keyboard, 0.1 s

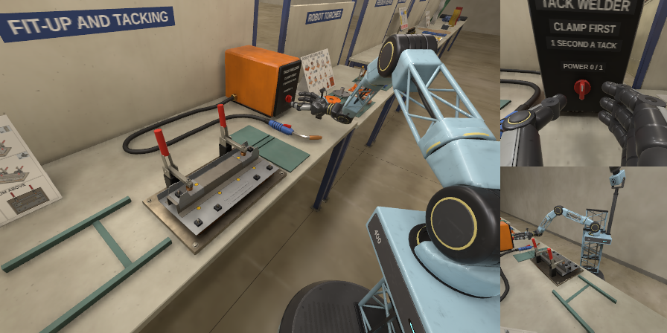R 295 527 1210, -76 11 65, 65 1 76, 60, tips 0 -43 176, 30 40 178, 0 40 178, -30 40 178. Base. Camera 1433, 3 64 77, 100 -5 0

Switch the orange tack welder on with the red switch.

-
